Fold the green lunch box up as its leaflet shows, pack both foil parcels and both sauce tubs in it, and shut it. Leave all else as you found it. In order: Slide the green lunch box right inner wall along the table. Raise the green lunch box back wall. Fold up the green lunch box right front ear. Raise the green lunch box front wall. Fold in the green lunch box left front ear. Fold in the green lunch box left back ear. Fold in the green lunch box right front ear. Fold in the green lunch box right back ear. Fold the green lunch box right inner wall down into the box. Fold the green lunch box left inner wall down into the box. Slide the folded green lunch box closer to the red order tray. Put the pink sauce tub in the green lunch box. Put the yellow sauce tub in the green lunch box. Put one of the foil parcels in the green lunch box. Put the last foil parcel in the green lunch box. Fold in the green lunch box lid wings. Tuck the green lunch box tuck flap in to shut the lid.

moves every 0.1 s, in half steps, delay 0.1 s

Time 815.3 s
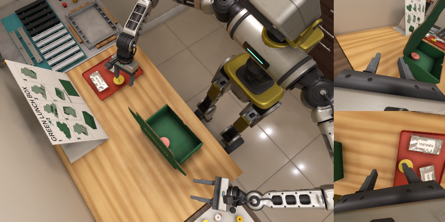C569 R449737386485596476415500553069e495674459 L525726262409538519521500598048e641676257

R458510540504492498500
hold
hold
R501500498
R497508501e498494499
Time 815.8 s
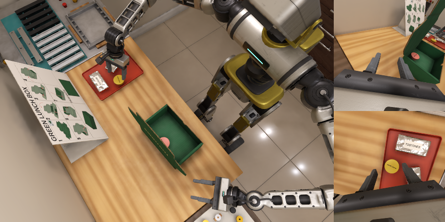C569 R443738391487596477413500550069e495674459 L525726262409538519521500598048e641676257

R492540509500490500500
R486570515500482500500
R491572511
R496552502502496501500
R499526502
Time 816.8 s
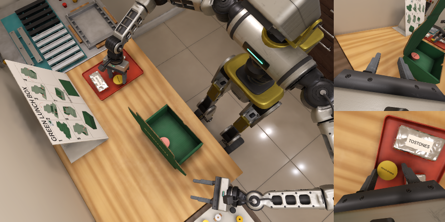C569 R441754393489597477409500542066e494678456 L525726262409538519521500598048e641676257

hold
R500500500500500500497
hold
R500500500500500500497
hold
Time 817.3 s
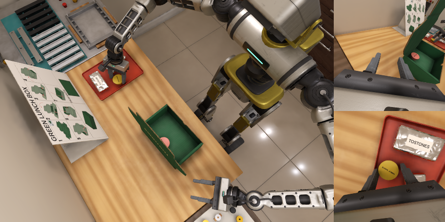C569 R441754393489597477409500542057e494678456 L525726262409538519521500598048e641676257

R500500500500500500497
hold
R500500500500500500497
hold
R500494500
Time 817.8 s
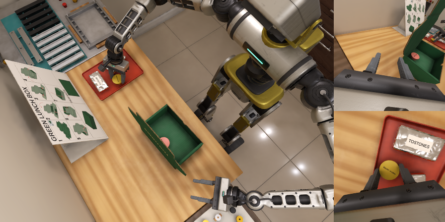C569 R441754393489597477409500542052e494678456 L525726262409538519521500598048e641676257

R500470500500500500497
R500442500
R500430500
R500436500
R501462498
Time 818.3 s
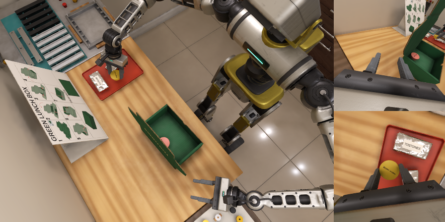C569 R441740393489597477409500542051e495674458 L525726262409537519521500598048e641676257

R500486500
hold
hold
R530490467500508500500
R560480434500514500500
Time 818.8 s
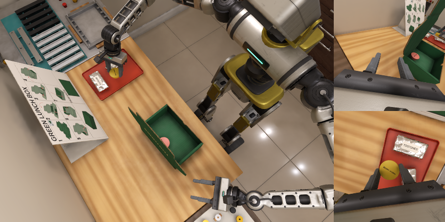C569 R444737390488597477410500544051e495673458 L525726262409538519521500598048e641676257

R572476423500514500500
R571478424500516500500
R571480424500516500500
R573484425500516500500e477500457
R575488426500516500500e477504450
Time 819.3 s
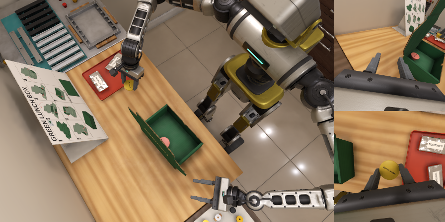C569 R464732369485597479418499557051e491674450 L525726262409538519521500598048e641676257

R574492428500516500500e478514441
R575498426499514497500e479518432
R573498425499512497500e480518426
R575500426500512500500e483514418
R576500427500510500500
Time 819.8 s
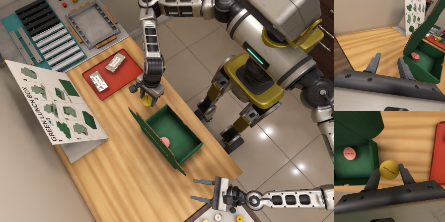C569 R485731349482597482426499567051e485678431 L525726262409538519521500598048e641676257

R576500427498510499500
R576502427498510499500
R576504427500512500500
R571510429500512500500
R554534440500508500500
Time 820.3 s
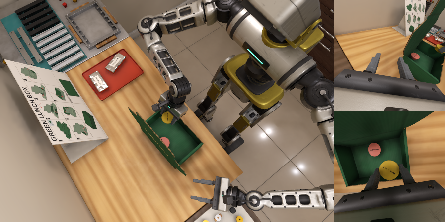C569 R507732329481597483433499575051e487683404 L525726262409538519520500598048e641676257

R533562455500506500500
R516580475
R505584492
R500568500
R500544500498500499511
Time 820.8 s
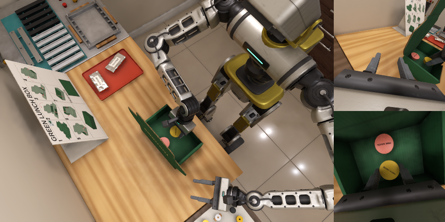C569 R512751323480597484435499576051e493693397 L525726262409538519521500598048e641676257

R500522500
hold
hold
hold
hold
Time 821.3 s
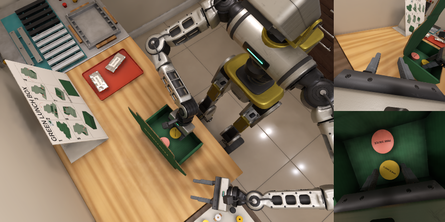C569 R512754323480597484436500576062e493695398 L525726262409538519521500598048e641676257

R498454499
R497412501
R492402516e478450509
R483416534502502501500
R467450548502514501500
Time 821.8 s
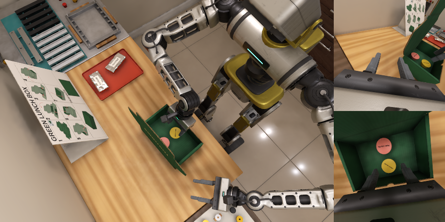C569 R509734327480597484436500577062e489685400 L525726262409537519521500598048e641676257

R456484555500528500503
R447498554500534500500
R444502555502534501500
R440502557502536501500
R438502558502536501500
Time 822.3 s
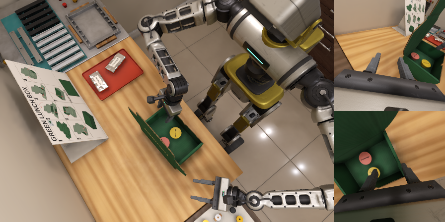C569 R495732342475596491462499593065e486684415 L525726262409537519521500598048e641676257

R434502556501536503500
R432502556501536503503
R433502557500536500500
R434502556500536500500
R434502553501536503500
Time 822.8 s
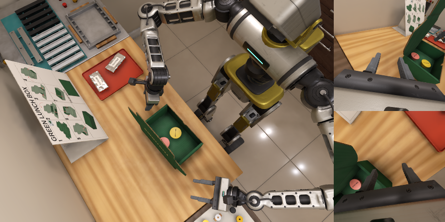C569 R476733357473596500497499600068e486682429 L525726262409537519521500598048e641676257

R434502553501534503500
R434504553502534501500e502488527
R433506550502536501500e502488520
R431506546501536503500
R428506547499536502500
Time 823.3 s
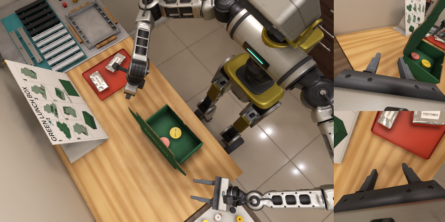C569 R457734371473596510531498595068e487680436 L525726262409538519521500598048e641676257

R426508546499536502500
R425508545501534503500
R424510542501534503500
R424510542501536503500
R422510541501536503500
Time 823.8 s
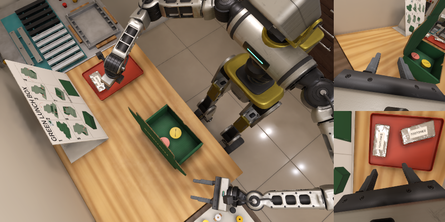C569 R435737383477596519561499579068e486680434 L525726262409538519521500598048e641676257

R422510538501534503500
R424510535501532503500
R428510532499532502500
R451506521499522502500
R481502507
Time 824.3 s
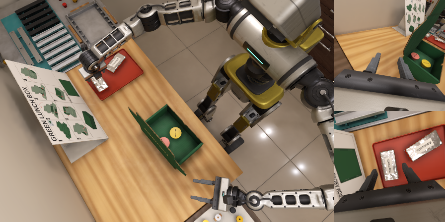C569 R416740392483595525582499558068e485679419 L525726262409538519521500598048e641676257

hold
hold
R498540499502504501500
R499578497502508501500
R499574497502506501500
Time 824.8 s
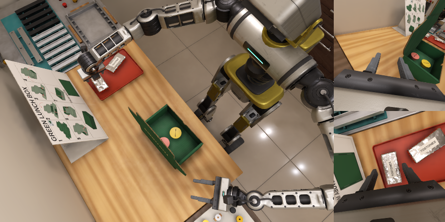C569 R416748392483595526583500555068e486683414 L525726262409538519521500598048e641676257

R500550500
R500526500
hold
R500506500500498500497
hold
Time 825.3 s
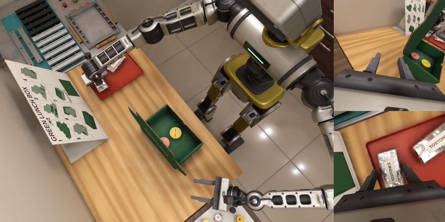C569 R416754392482595526584501555065e487685411 L525726262409537519521500598048e641676257

R502504501501500498497
hold
R503504502501500498497
hold
R503506502502500497497
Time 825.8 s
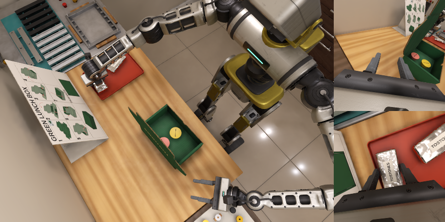C569 R415754391482595526584501555059e487685412 L525726262409537519521500598048e641676257

hold
R503506502501500498497
hold
R503506502
hold
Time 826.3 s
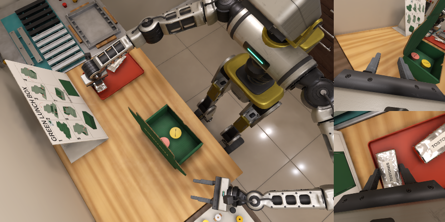C569 R415754391482595526584501555055e487685411 L525726262409537519521500598048e641676257

R503490502499500497497
R503460502
R500434500
R501426498
R501444498
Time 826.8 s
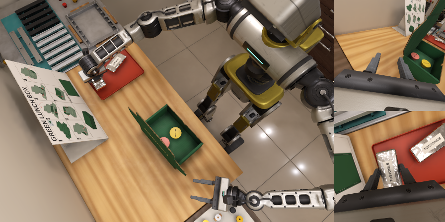C569 R416743392482595526584500555054e485680417 L525726262409537519521500598048e641676257

R500474500
hold
hold
R526494493500488500500
R552488485502474501500
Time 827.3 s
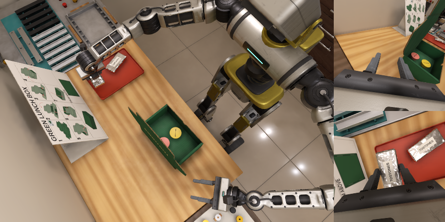C569 R418739391482595525582500558054e485679421 L525727261409538519521500598048e641676257

R567486483502468501500
R578486478501466498500
R582486471501464498500
R584486468500462500500
R583486465498462499500
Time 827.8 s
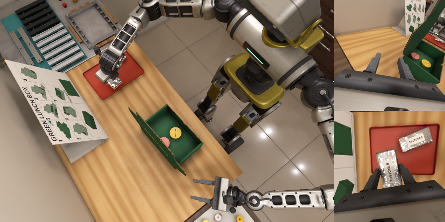C569 R439735384473595519558500581054e487679438 L525726262409537519521500598048e641676257

R582488460499462497500
R579490453501462498500
R575492448501462498500
R573494444501462498500
R569496439500462500500e492498476
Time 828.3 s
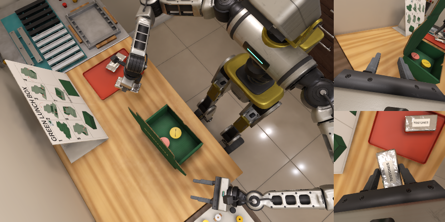C569 R461732372469595509525500597054e487680439 L525726262409538519521500598048e641676257

R566496433500462500500
R563498426498464499500
R564500420498464499500
R567500417501466498500
R566500414500468500500
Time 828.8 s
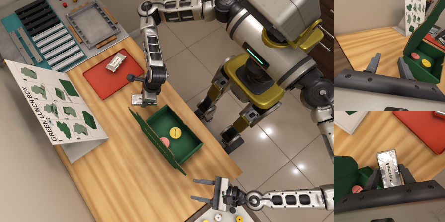C569 R480732351469595497490500600054e485682424 L525726262409538519521500598048e641676257

R567500412500470500500
R567500412500470500500
R567500412498472499500
R568500415498470499500
R566500414500468500500
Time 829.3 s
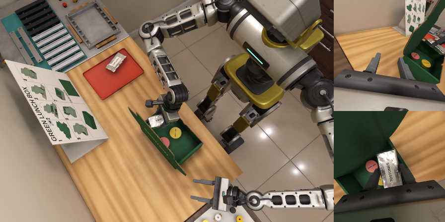C569 R499732327471595488462500593054e488685401 L525726262409538519520500598048e641676257

R563502415500466500500
R558502423498464499500
R548516435498468499500
R533542452500478500500
R519568467500488500500
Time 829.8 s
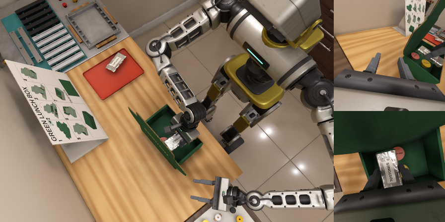C569 R513737308475595481437500578054e496686384 L525726262409538519521500598048e641676257

R508584484
R502580497
R499560502
R499536502499500502510
R500514500
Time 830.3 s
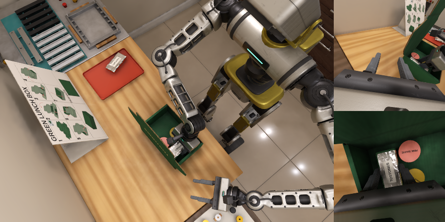C569 R514755306475595480436499576056e500694383 L525726262409538519521500598048e641676257

hold
hold
R499500502
hold
hold
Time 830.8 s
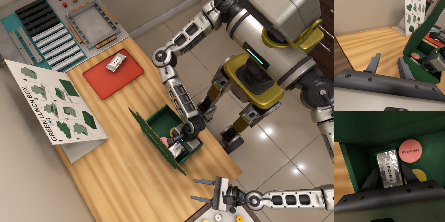C569 R514755306475595480436499576064e500694383 L525726262409538519521500598048e641676257

hold
R497454501
R494408506e476450501
R487396520499500502500e469448516
R479410537e467458534
